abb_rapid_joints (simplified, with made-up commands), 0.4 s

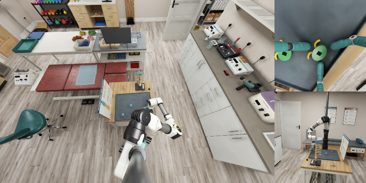R joints -54 2 56 110 -135 78 -75, -28 -483 783, 1 1 -100, -92 -40 -1, 46, tips 0 -29 167, 26 15 167, -25 15 167. Torso joints 524. Base. Head -69 61. Camera -9 -68 2030, 17 -44 -88, -94 -35 0
MoveAbsJ [-53.7,2.1,55.7,109.9,-135.4,77.7,-75.1], v10, fine, tool0;
g_MoveTo 45.8;
Set_thumb [0.0,-28.9,167.0];
Set_index [25.6,14.8,167.0];
Set_middle [-25.4,14.7,167.0];
Set_torso [523.7];
Set_base [0.0,0.0,0.0];
Set_head [-69.2,61.4];

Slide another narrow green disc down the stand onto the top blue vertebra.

MoveAbsJ [-53.6,2.1,55.5,109.7,-135.9,77.6,-74.9], v10, fine, tool0;
g_MoveTo 33.0;
Set_thumb [0.0,-21.9,167.5];
Set_index [19.2,11.0,167.7];
Set_middle [-18.9,10.9,167.7];
Set_base [0.1,0.0,0.0];
